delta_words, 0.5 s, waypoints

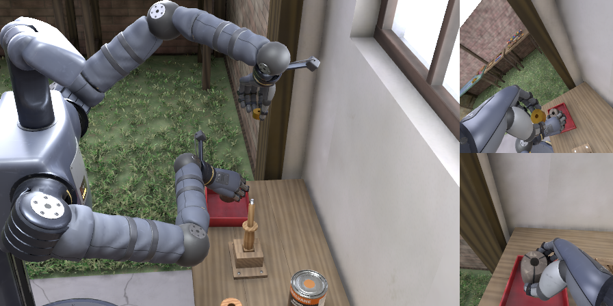R 43 1027 1289, 7 82 57, 99 0 -12, 52, tips 15 12 124, 21 78 126, 4 79 126, -12 72 122, -27 74 109. L 109 710 1202, -1 100 -1, 21 0 -98, 24, tips 14 -27 124, 21 -65 125, 4 -67 125, -12 -61 122, -28 -62 110. Base. Camera 1117, 2 57 82, 100 -4 0

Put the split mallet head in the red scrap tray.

R left 1 down 35 away 2 tipaway 0 close 15t501518498i500490499m500494499r500500500l500500500 L up 1 tipaway 0 close 15t502488497i499507498m500506498r500500500l500500500 B500500500
